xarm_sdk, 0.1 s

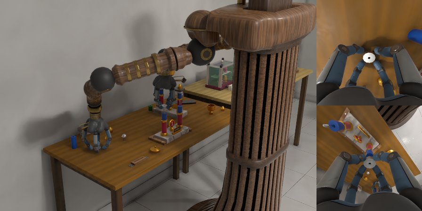R 444 73 939, 1 1 -100, 0 100 1, 35, tips 0 -26 179, 28 0 178, 0 28 179, -26 0 179. L 641 415 738, 0 0 -100, 70 71 0, 50, tips 0 35 179, 35 0 179, 0 -34 179, -35 0 179. Base. Camera -878 1619 1713, 62 -70 -36, -75 -66 -1
right.set_servo_cartesian([443.9, 72.9, 938.5, 179.5, 0.4, 180.0])
right.set_gripper_position(152)
right.move_thumb(0.0, -26.1, 178.6)
right.move_index(28.1, 0.1, 178.4)
right.move_middle(0.3, 28.3, 178.6)
right.move_ring(-26.4, -0.3, 178.6)
left.set_servo_cartesian([640.7, 415.4, 738.0, 179.9, 0.0, 135.3])
left.set_gripper_position(216)
left.move_thumb(0.0, 35.0, 178.8)
left.move_index(34.7, 0.0, 178.7)
left.move_middle(-0.3, -34.3, 178.6)
left.move_ring(-34.7, 0.4, 178.7)
base.move(0.0, 0.0, 0.0)

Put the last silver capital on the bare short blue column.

right.set_servo_cartesian([444.1, 73.1, 930.9, 179.5, 0.4, 180.0])
right.set_gripper_position(87)
right.move_thumb(0.0, -23.8, 177.8)
right.move_index(24.2, 0.1, 176.7)
right.move_middle(0.5, 23.8, 177.3)
right.move_ring(-23.2, 0.1, 177.6)
left.set_servo_cartesian([640.6, 415.5, 735.8, 179.9, -0.1, 135.3])
left.set_gripper_position(177)
left.move_thumb(0.0, 30.1, 178.8)
left.move_index(29.8, 0.0, 178.7)
left.move_middle(-0.3, -30.3, 178.6)
left.move_ring(-29.7, 0.5, 178.7)
